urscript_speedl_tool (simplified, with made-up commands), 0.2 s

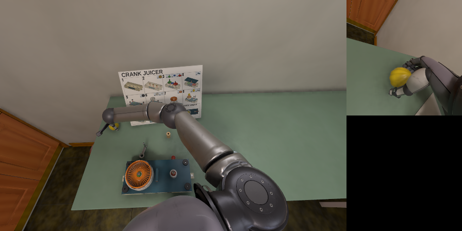R -346 616 364, 0 100 0, -73 0 69, 65, tips 13 0 104, 17 78 106, 3 78 105, -10 79 102. Base. Head -22 55. Camera 635, 0 82 57, 100 0 0

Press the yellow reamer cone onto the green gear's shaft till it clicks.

speedl(in_tool([-0.001, 0.001, 0.002, 0.00, 0.00, 0.00]), a=5)
rq_move(48)
set_thumb([0.000, 0.000, 0.000])
set_index([0.000, 0.000, 0.000])
set_middle([0.000, 0.000, 0.000])
set_ring([0.000, 0.000, 0.000])
set_base([0.000, 0.000, 0.00])
set_head([0.00, 0.00])
